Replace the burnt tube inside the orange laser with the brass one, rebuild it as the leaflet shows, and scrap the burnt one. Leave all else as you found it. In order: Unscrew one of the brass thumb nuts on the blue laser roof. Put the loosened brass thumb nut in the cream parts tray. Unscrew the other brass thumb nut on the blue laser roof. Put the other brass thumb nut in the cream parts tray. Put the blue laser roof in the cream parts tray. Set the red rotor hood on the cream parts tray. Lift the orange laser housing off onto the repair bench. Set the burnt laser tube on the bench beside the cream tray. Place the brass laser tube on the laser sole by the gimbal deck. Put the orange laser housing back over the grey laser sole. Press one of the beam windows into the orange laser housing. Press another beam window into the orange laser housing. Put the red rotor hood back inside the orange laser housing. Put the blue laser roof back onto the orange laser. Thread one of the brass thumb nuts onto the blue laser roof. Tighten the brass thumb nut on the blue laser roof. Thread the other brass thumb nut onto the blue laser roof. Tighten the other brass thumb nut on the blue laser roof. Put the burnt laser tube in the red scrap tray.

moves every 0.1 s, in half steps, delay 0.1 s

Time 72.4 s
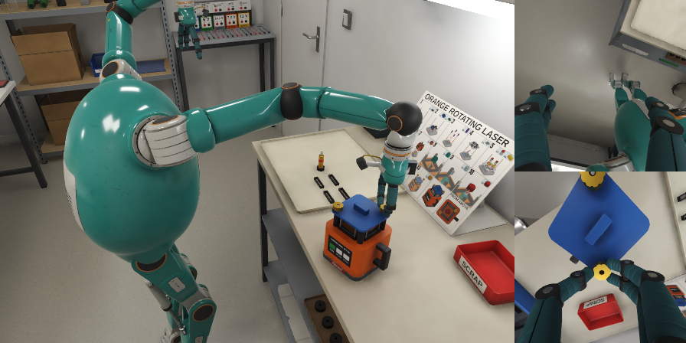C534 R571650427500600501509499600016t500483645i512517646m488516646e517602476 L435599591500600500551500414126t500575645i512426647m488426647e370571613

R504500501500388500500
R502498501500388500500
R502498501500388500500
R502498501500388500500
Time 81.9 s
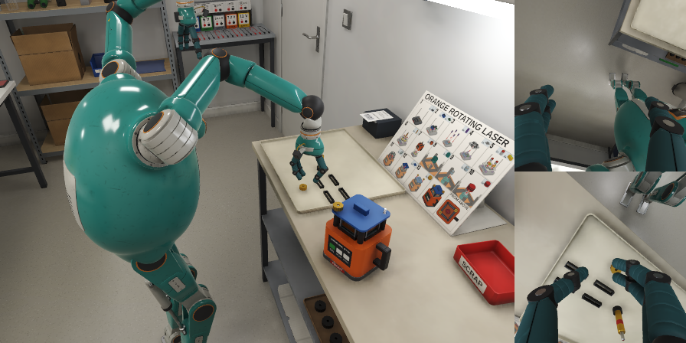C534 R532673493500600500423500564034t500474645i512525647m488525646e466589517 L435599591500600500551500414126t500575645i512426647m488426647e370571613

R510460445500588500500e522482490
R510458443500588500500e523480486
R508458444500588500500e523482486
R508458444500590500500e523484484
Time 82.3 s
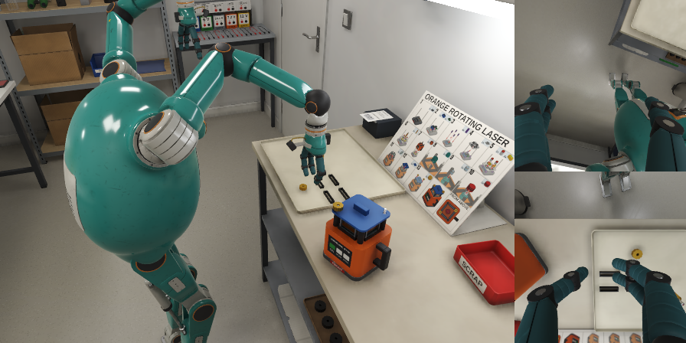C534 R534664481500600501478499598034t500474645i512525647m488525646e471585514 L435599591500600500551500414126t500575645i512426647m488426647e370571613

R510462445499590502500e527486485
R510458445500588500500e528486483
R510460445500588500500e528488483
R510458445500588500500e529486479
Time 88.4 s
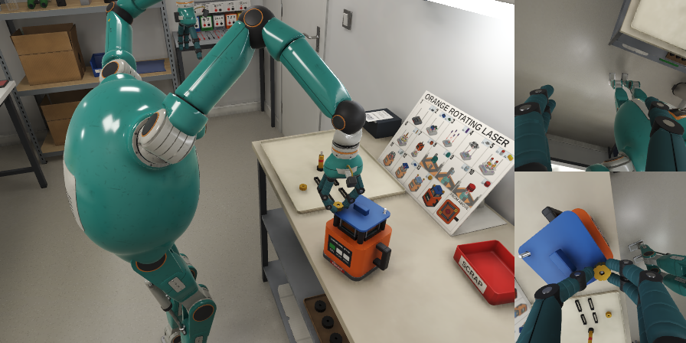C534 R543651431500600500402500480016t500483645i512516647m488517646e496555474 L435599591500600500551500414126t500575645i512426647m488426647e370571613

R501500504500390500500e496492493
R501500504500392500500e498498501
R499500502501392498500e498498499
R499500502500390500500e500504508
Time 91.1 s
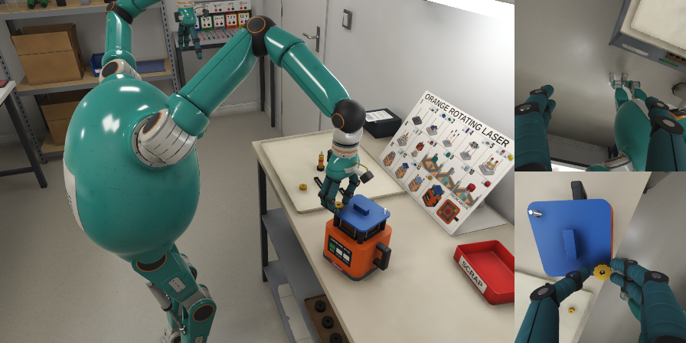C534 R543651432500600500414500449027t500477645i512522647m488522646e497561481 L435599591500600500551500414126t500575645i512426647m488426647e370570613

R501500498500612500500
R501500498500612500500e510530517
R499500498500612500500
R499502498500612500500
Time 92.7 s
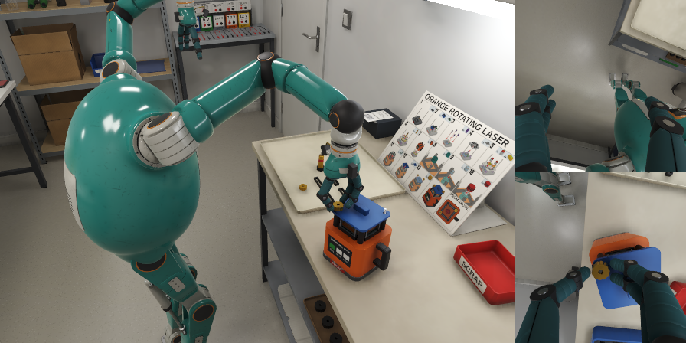C534 R542651431501600500594499534027t500477645i512522647m488522646e502587493 L435599591500600500551500414126t500575645i512426647m488426647e370571613

R499500502500612500500i500495500m500496500
R499500502500606500500t500505500i500495500
R500500500500566500500t500504500i500495500m500496500
R500500500500518500500t500501500i500499500m500501500
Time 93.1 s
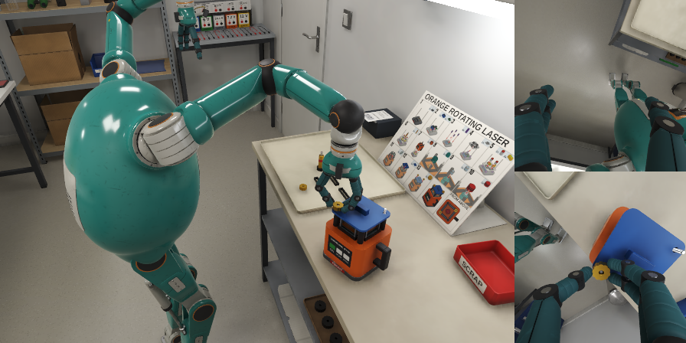C534 R542651432500600500591500458020t500481646i512518647m488519646e503592494 L435599591500600500551500414126t500575645i512426647m488426647e370571613

R501500498500458500500t500504498i500497499m500497499
R501500498500412500500t500508496i500494497m500494498e497478495
R501500498500392500500t500511496i500492497m500493498
R501500498500388500500
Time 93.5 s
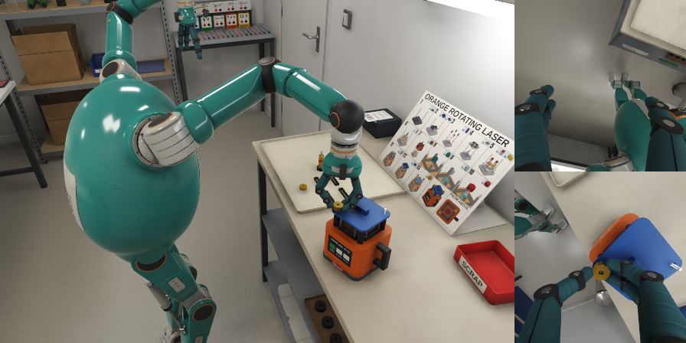C534 R542651431500600500600500496017t500482645i512516646m488517646e503590494 L435599591500600500551500414126t500575645i512426647m488426647e370571613

R501500498500386500500t500509497i500494498
R502498499500386500500t500510496m500494498e498474491
R502498499500388500500
R502498499500388500500
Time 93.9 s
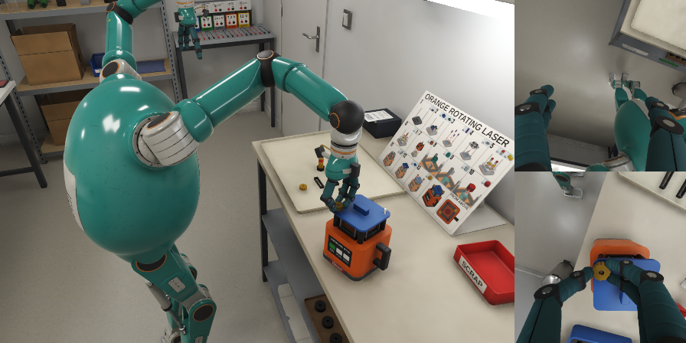C534 R542651431500600500570500571016t500483645i512516646m488516646e502586493 L435599591500600500551500414126t500575645i512426647m488426647e370571613

R502500499500386500500t500509497
R504500499500386500500e495470488
R504498501500388500500
R504498501500388500500
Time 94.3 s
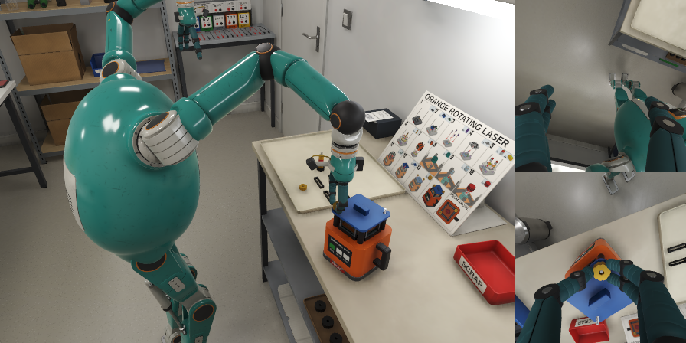C534 R543651431500600501494499600016t500483645i512516646m488516646e502580491 L435599591500600500551500414126t500575645i512426647m488426647e370571613

R504500501500388500500
R503500503500388500500e493468488
R503500503500386500500
R503500503500386500500
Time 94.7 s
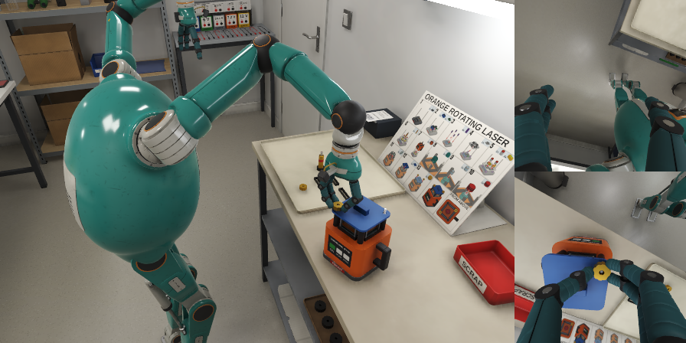C534 R543651431500600501423500563016t500483645i512516646m488517646e500574489 L435599591500600500551500414126t500575645i512426647m488426647e370571613

R503500503500388500500
R501500502501388498500
R501500504501386498500e490460478
R501500504500386500500
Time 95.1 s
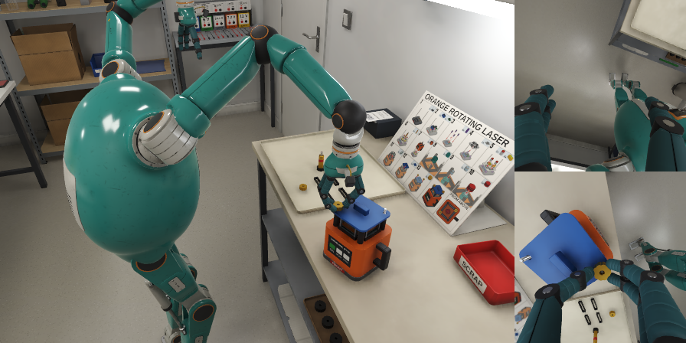C534 R543651431500600501401500485016t500483645i512516646m488517646e499568485 L435599591500600500551500414126t500575645i512426647m488426647e370571613

R501500502500388500500
R499500502500388500500
R499500502501388498500
R499500502501388498500
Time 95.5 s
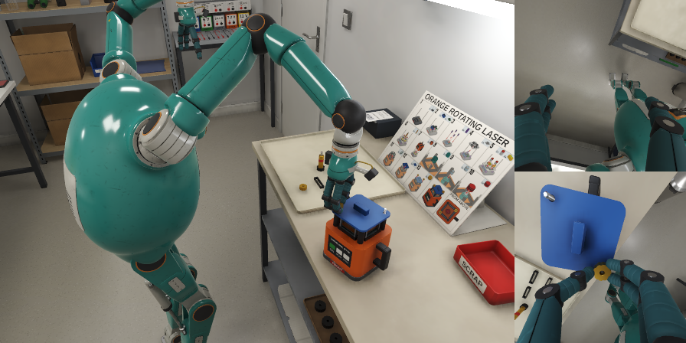C534 R543651432500600500445500417016t500484645i512517646m488517646e497560480 L435599591500600500551500414126t500575645i512426647m488426647e370571613

R500500500500388500500
R500500500498394499500t500506498i500494499m500494499
R502500501500434500500t500502499i500498499m500498499
R502500501500476500500t500499500i500501500m500501500
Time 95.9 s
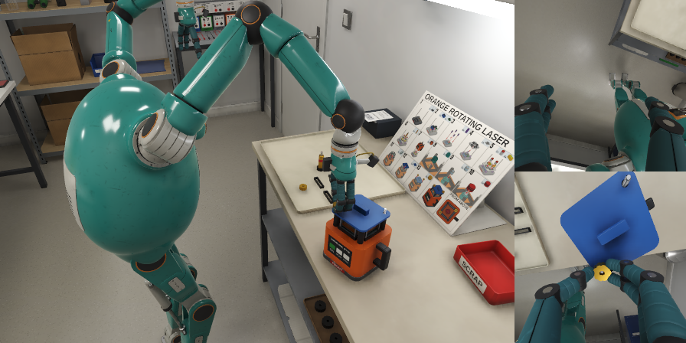C534 R542651432500600500519500402016t500483645i512516646m488517646e494552471 L435599591500600500551500414126t500575645i512426647m488426647e370571613

R502500501t500498500i500503500m500502500
Rt500497500i500504500m500504500
hold
hold
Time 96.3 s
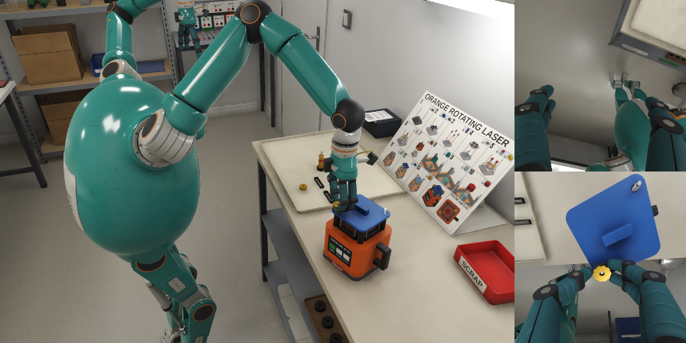C534 R543651432500600500523500403022t500480645i512519646m488520646e494551470 L435599591500600500551500414126t500575645i512426647m488426647e370571613

hold
Rt500499500i500501500
Rt500498500
Ri500501500
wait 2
R500500500500546500500
R500500500500592500500
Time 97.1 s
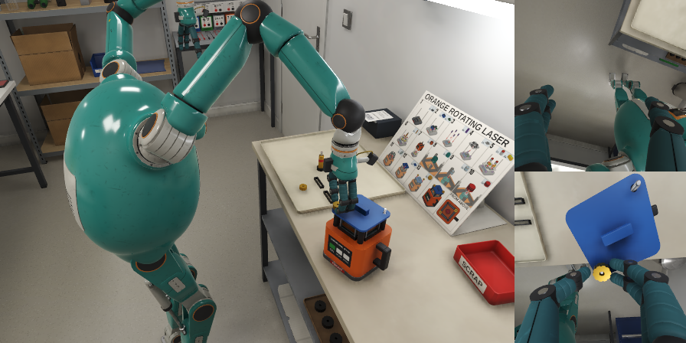C534 R543650432500600500519500402027t500477645i512521646m488522646e494551470 L435599591500600500551500414126t500575645i512426647m488426647e370571613

R502500501500610500500
R502500499500612500500
R502500499500612500500
R501500498502612501500
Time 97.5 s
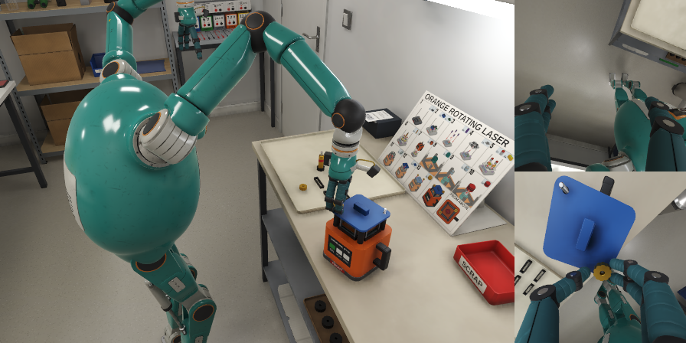C534 R543651432500600500442500419027t500477645i512521646m488522646e496558479 L435599591500600500551500414126t500575645i512426647m488426647e370571613

R500500500502612501500e508532523
R501500498500612500500
R501500498500612500500
R501502498500612500500
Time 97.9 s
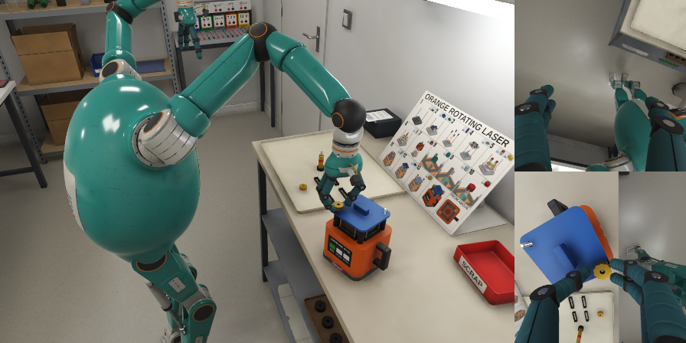C534 R543650431500600500401500488027t500477645i512521646m488522646e498566484 L435599591500600500551500414126t500575645i512426647m488426647e370571613

R499500498500614500500e508532517
R499500498500612500500
R498500499500612500500
R498502499500612500500e507528512
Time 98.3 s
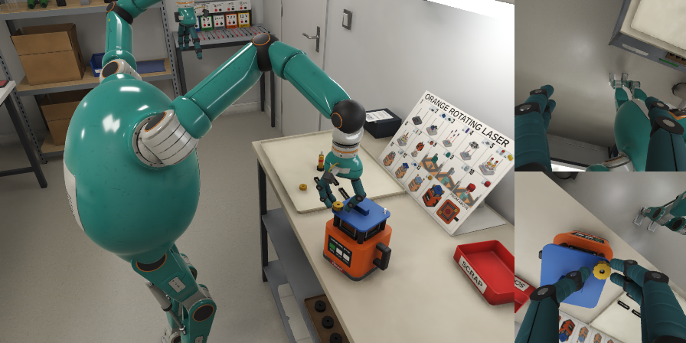C534 R543650431501600500424500565027t500477645i512521646m488522646e500573489 L435599591500600500551500414126t500575645i512426647m488426647e370571613

R498502499500612500500
R498500499502612501500
R498498499502614501500
R498500499500614500500e505522506
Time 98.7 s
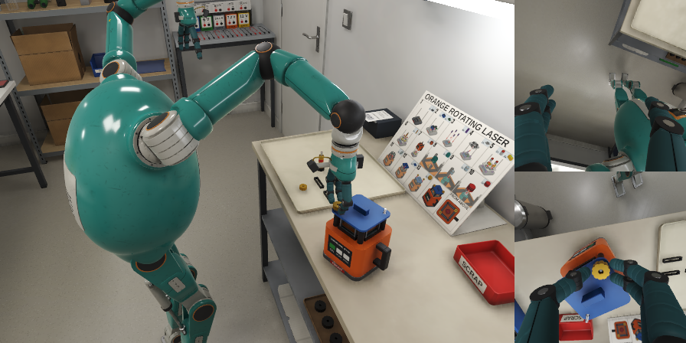C534 R543650431501600501498499600027t500477645i512521646m488522646e501580491 L435599591500600500551500414126t500575645i512426647m488426647e370571613

R498500499500612500500
R498500499500612500500
R500502500500612500500
R499500502500612500500e503520505
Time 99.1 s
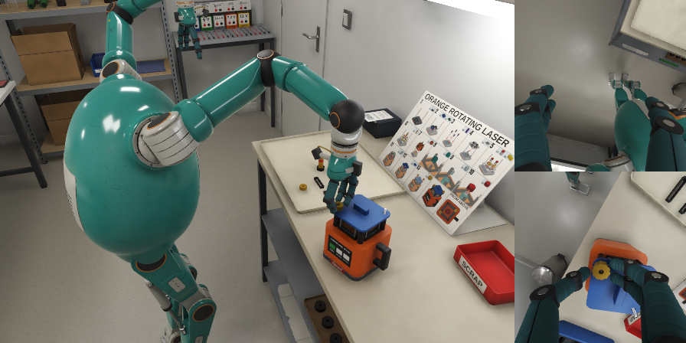C534 R542651431500600500573500569027t500477645i512521646m488522646e502585493 L435599591500600500551500414126t500575645i512426647m488426647e370571613

R499500502500612500500
R499500502500612500500t500503500i500497500m500497500
R499500502500612500500t500504500i500496500e501516502
R499500502500606500500m500496500
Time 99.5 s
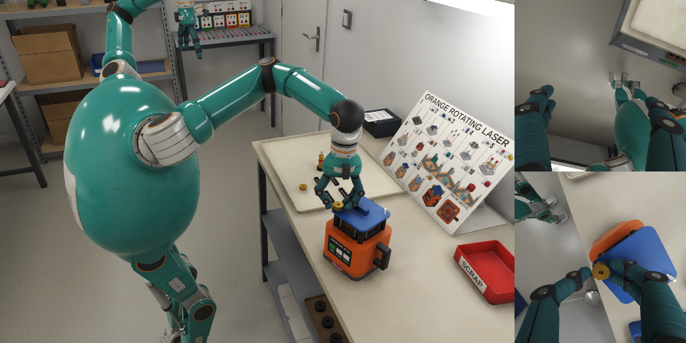C534 R542651431500600500600500493025t500479645i512520646m488521646e503590494 L435599591500600500551500414126t500575645i512426647m488426647e370571613

R500500500500566500500t500504500i500496500m500497500
R500502500500516500500t500499500i500497500m500496500
R500500500500458500500t500501500i500499500m500501500
R501500498500412500500t500505498i500497499m500498499
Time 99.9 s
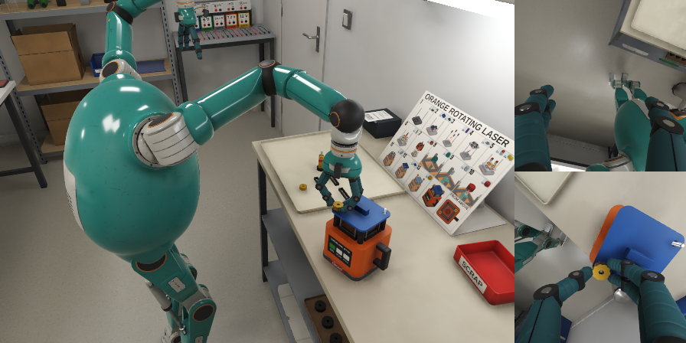C534 R542651432500600500592500460020t500480645i512517647m488518646e503592494 L435599591500600500551500414126t500575645i512426647m488426647e370571613

R501500498500392500500t500508497i500495498m500497499e497476495
R501500498500388500500t500509497m500495499
R501498498500388500500i500494498m500495499
R502500499500388500500t500509497m500495498
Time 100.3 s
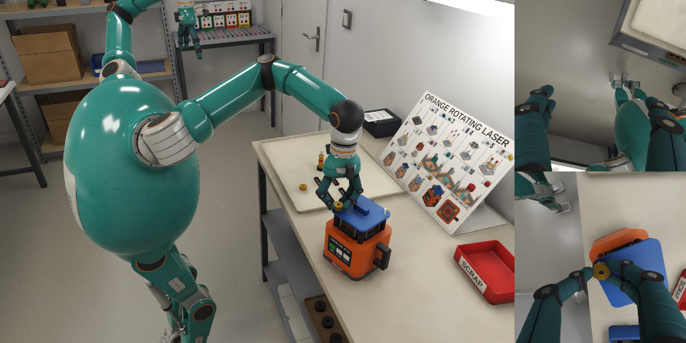C534 R542651431500600500593500537017t500482645i512516646m488517646e502588494 L435599591500600500551500414126t500575645i512426647m488426647e370571613

R502500499500386500500i500494498e498474491
R502498499500386500500t500510497i500493498m500494498
R502498499500388500500
R504500499500388500500
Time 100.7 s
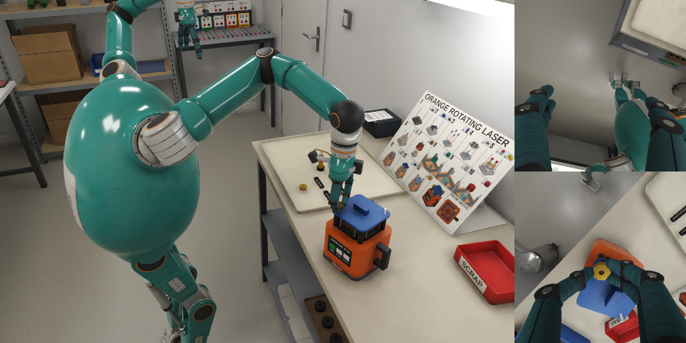C534 R542651431500600500535500594016t500483645i512516646m488516646e502583492 L435599591500600500551500414126t500575645i512426647m488426647e370571613

R504500501500386500500e495470490
R504500501500386500500
R503500503500388500500
R503500503500388500500
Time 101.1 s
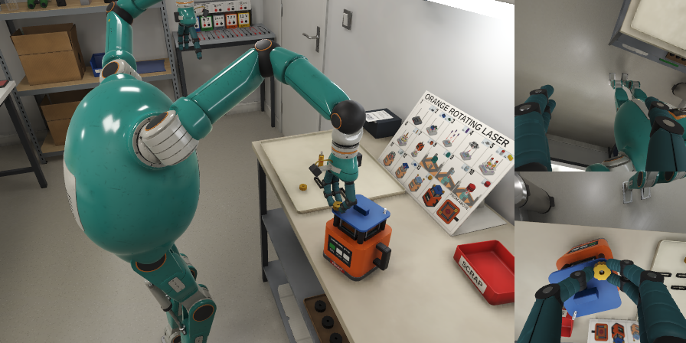C534 R543651431500600501454500589016t500483645i512517646m488517646e501578490 L435599591500600500551500414126t500575645i512426647m488426647e370571613

R503500503500388500500e491468487
R501500502500388500500
R501500502500386500500
R501500502500386500500
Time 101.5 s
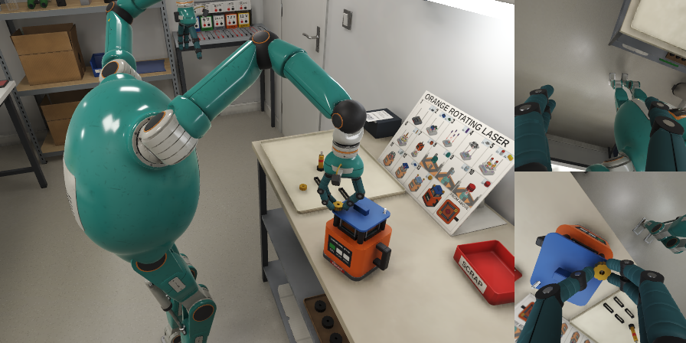C534 R543651431500600500404500526016t500483645i512517646m488517646e500571487 L435599591500600500551500414126t500575645i512426647m488426647e370571613

R501500502500388500500
R501500502501388498500e491460474
R499500502501388498500
R499500502500388500500
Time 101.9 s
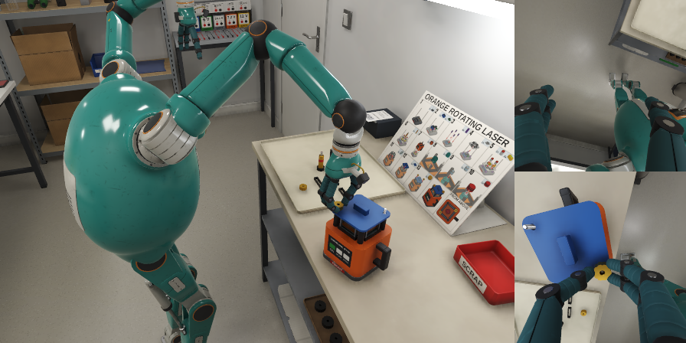C534 R543650432500600501416501446016t500484645i512517646m488517646e498564483 L435599591500600500551500414126t500575645i512426647m488426647e370571613

R499500502498386499500
R499500502500386500500
R500500500500388500500
R500500500500396500500t500506498i500494498m500494498
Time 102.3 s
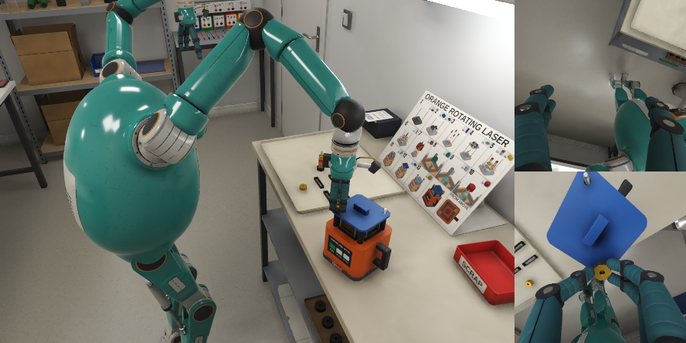C534 R543650432500600500483500401016t500484645i512517646m488517646e496556477 L435599591500600500551500414126t500575645i512426647m488426647e370571613

R502500501501434498500t500502499i500498499m500498499
R502500501501476498500t500499500i500501500m500501500
R502500501500496500500t500498500i500503500m500502500
Rt500497500i500504500m500504500
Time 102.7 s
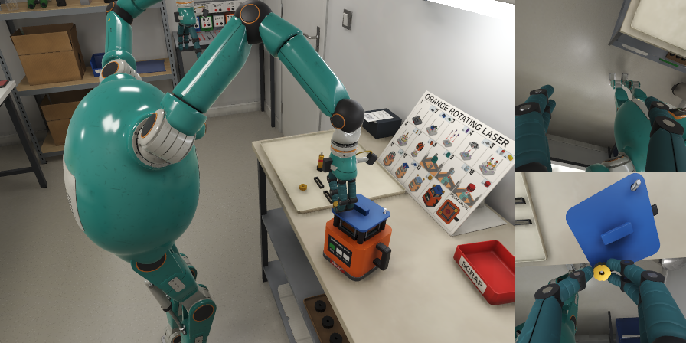C534 R542650432501600500523500403018t500482645i512517646m488518646e494551471 L435599591500600500551500414126t500575645i512426647m488426647e370571613

hold
hold
Rm500501500
Rt500498500i500501500
hold
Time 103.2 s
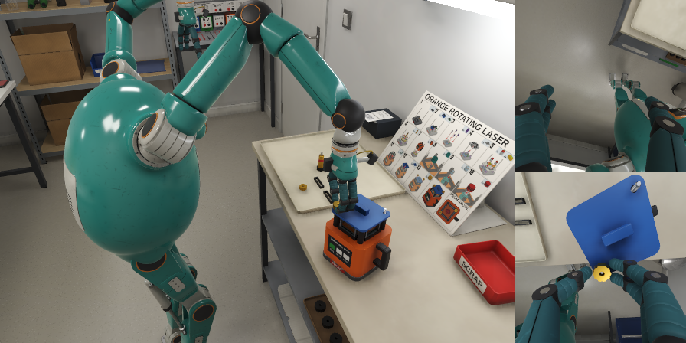C534 R543650432500600500523500403025t500479645i512521646m488521646e494551471 L435599591500600500551500414126t500575645i512426647m488426647e370571613

Rt500498500
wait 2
R500500500500546500500m500500501
R501500498500592500500
R502500499500612500500
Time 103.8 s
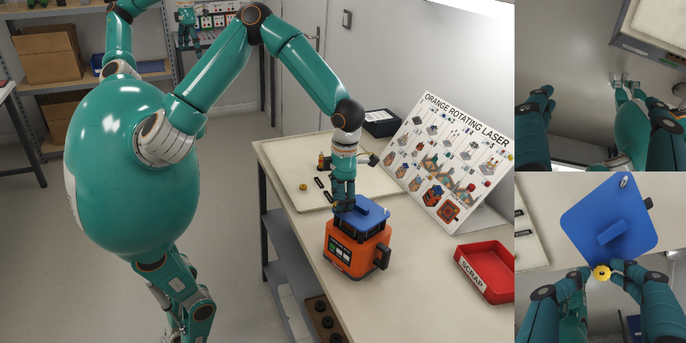C534 R543650432500600500500500400027t500477645i512522646m488522646e495552473 L435599591500600500551500414126t500575645i512426647m488426647e370571613

R502500501500612500500
R502500501500612500500
R501500498500612500500
R501500498500612500500e510534522
